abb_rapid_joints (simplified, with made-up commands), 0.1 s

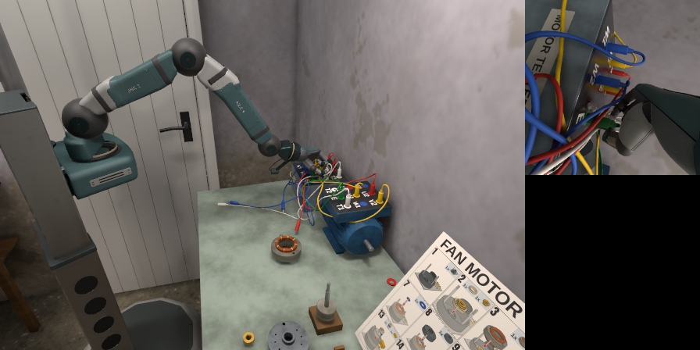R joints 32 58 90 -36 -64, 667 -406 136, 26 -80 -54, 96 25 10, 0, tips 17 36 105, 18 57 108, 7 45 63. Torso joints 754. Base. Camera -112 -967 657, 56 67 -49, 75 -66 -3
MoveAbsJ [31.9,58.3,90.3,-36.5,-64.0], v10, fine, tool0;
g_MoveTo 0.0;
Set_thumb [16.6,36.0,105.3];
Set_index [18.5,56.6,107.7];
Set_middle [6.6,44.6,63.0];
Set_torso [754.4];
Set_base [0.0,0.0,0.0];

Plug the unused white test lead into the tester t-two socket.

MoveAbsJ [31.9,59.0,90.0,-36.7,-64.1], v40, fine, tool0;
Set_thumb [19.6,53.0,95.3];
Set_index [22.5,39.6,96.7];
Set_middle [6.6,44.6,62.9];
